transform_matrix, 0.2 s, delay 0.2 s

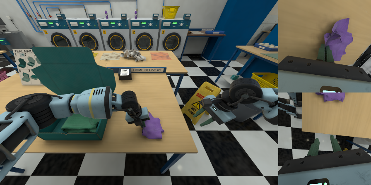R 437 -293 113, 7 25 -97, 93 33 16, 37. L 458 -22 23, 0 -30 -95, 6 -95 30, 4. Base. Head 0 42. Camera 191 0 513, 74 0 -67, 0 -100 0
right matrix: -0.361 0.930 0.071 0.437 0.909 0.333 0.250 -0.293 0.209 0.155 -0.965 0.113; gripper: 0.037
left matrix: 0.998 0.063 0.001 0.458 0.061 -0.951 -0.303 -0.022 -0.018 0.302 -0.953 0.023; gripper: 0.004
base: 0.000 0.000 0.000
head: -0.001 0.734

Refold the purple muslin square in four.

left matrix: 0.998 0.064 0.001 0.457 0.061 -0.951 -0.303 -0.011 -0.018 0.302 -0.953 0.021; gripper: 0.017
